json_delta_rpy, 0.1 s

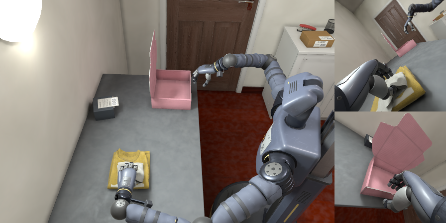R 524 -287 965, 17 0 -98, 98 1 17, 39, tips 15 20 124, 21 74 125, 4 74 125, -13 75 122, -28 76 109. L 625 330 862, 21 -58 -79, -26 74 -62, 29, tips 15 -25 124, 21 -69 125, 4 -69 125, -13 -69 122, -27 -72 110. Base. Camera 255 853 1879, 27 -66 -70, -92 -39 1

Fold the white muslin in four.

{"left": {"position": {"x": -1.2, "y": 4.3, "z": 0.3}, "rotation": {"roll": 0.1, "pitch": -0.2, "yaw": 0.4}, "grip": 0.38, "thumb": {"thumb_x": 0.0, "thumb_y": 2.0, "thumb_z": 0.0}, "index": {"index_x": 0.0, "index_y": -2.1, "index_z": 0.0}, "middle": {"middle_x": 0.0, "middle_y": -1.5, "middle_z": -0.1}, "ring": {"ring_x": 0.0, "ring_y": -2.3, "ring_z": 0.0}, "little": {"little_x": 0.1, "little_y": -2.4, "little_z": 0.0}}}
